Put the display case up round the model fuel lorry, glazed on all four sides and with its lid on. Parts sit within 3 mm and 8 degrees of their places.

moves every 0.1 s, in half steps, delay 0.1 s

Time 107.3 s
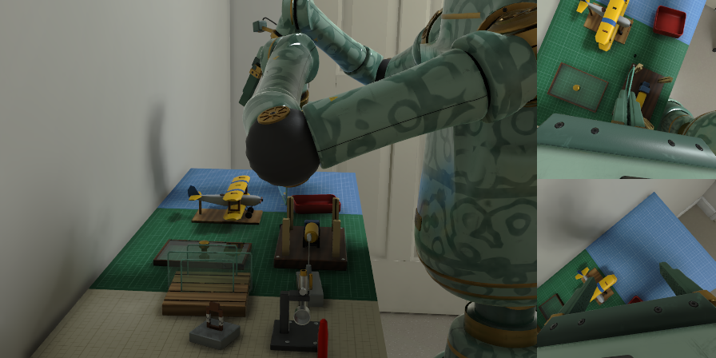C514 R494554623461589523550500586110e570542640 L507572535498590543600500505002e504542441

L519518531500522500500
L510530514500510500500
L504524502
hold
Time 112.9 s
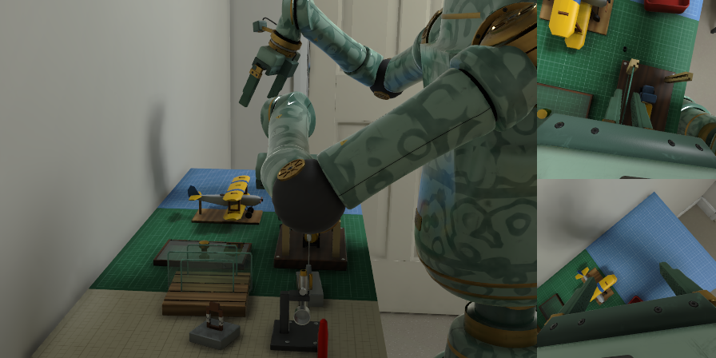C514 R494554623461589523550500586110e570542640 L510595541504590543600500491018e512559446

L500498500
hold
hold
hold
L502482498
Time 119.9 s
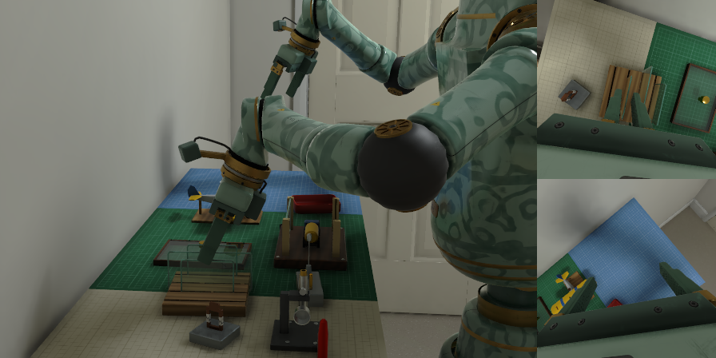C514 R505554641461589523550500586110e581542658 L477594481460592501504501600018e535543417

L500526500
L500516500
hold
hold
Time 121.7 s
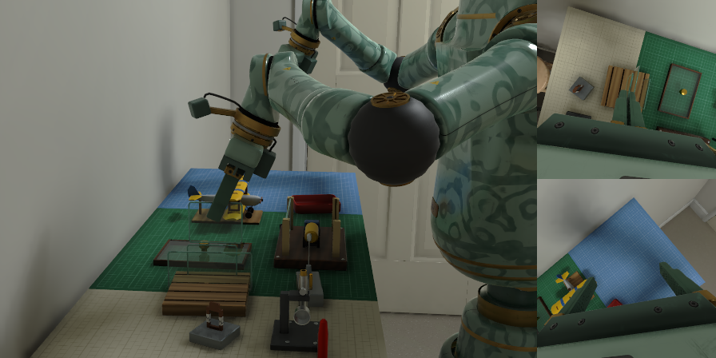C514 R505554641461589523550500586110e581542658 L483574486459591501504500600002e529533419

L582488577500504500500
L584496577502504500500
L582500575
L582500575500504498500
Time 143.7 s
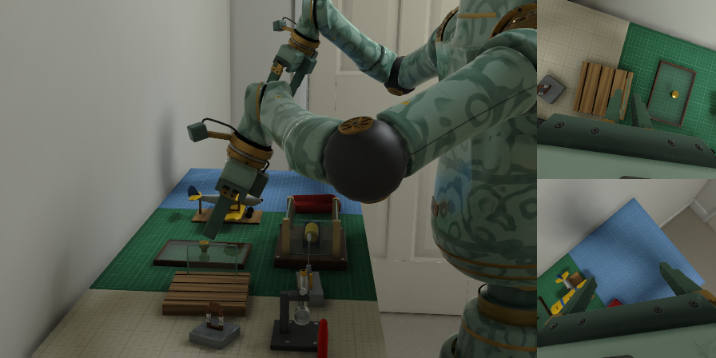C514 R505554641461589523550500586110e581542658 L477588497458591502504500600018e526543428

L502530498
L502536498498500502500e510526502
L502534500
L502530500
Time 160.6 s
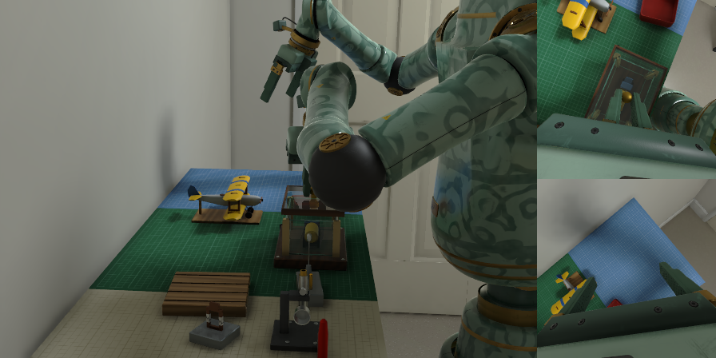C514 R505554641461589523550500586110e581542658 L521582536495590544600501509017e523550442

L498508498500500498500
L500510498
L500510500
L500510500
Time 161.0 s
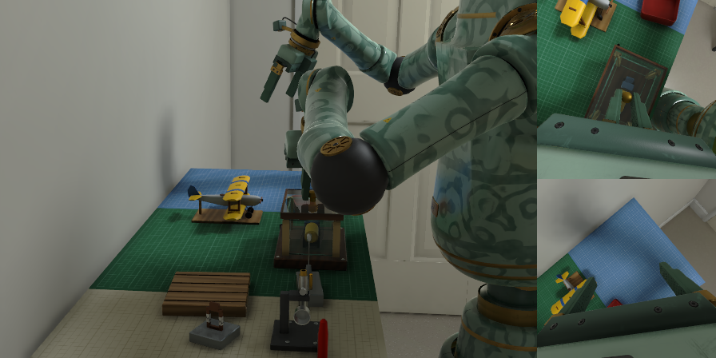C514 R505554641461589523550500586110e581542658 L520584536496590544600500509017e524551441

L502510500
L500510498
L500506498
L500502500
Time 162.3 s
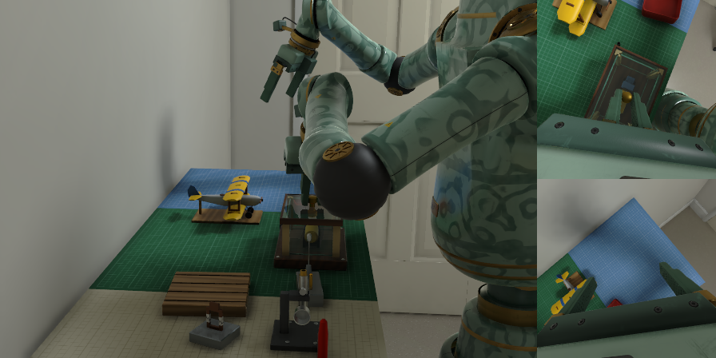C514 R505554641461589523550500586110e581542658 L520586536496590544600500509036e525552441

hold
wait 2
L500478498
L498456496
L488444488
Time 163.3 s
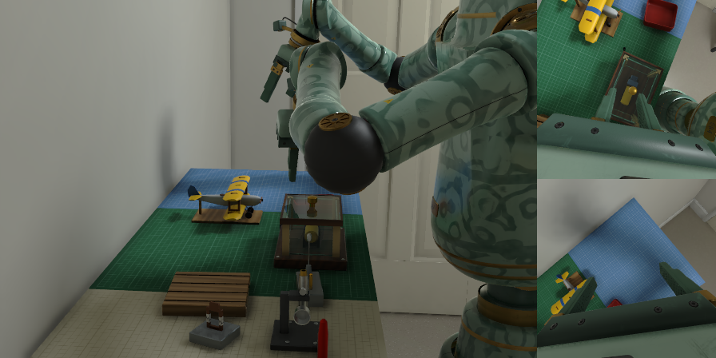C514 R505554641461589523550500586110e581542658 L514572530496590544600500509036e522541435

L467476465
L483486481
hold
hold
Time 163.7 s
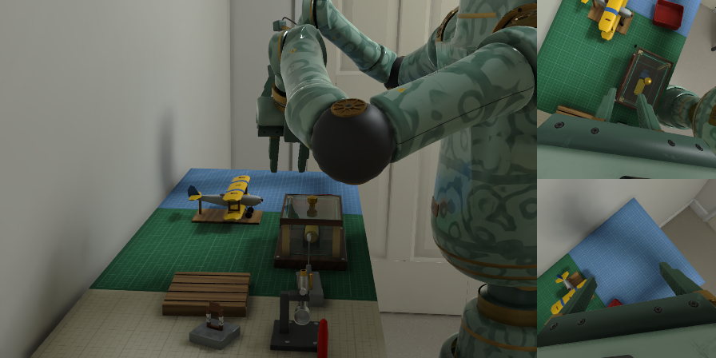C514 R505554641461589523550500586110e581542658 L508568524496590544600500509036e523538431

hold
hold
hold
hold
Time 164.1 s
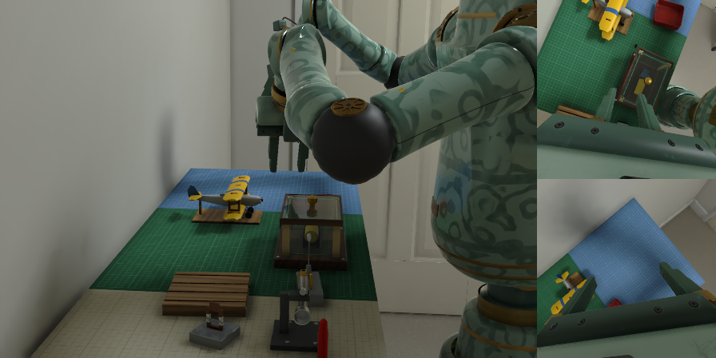C514 R505554641461589523550500586110e581542658 L508568524496590544600500509036e523538431

hold
hold
hold
hold
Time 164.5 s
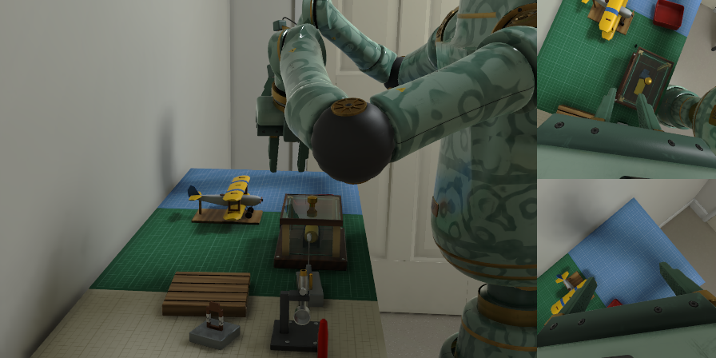C514 R505554641461589523550500586110e581542658 L508568524496590544600500509036e523538431

done
